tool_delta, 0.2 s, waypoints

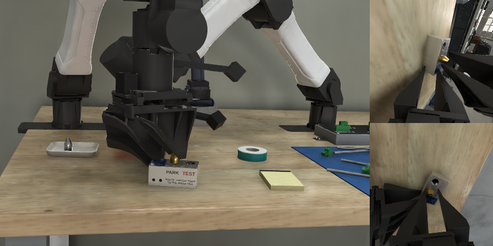R -2 176 676, 1 100 -2, 53 -2 -85, 26. L -31 201 695, -6 53 -84, -6 -85 -53, 25. Camera 226, 1 20 98, 100 -5 0

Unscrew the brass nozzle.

R499497506499501536500 L500500500501499500499
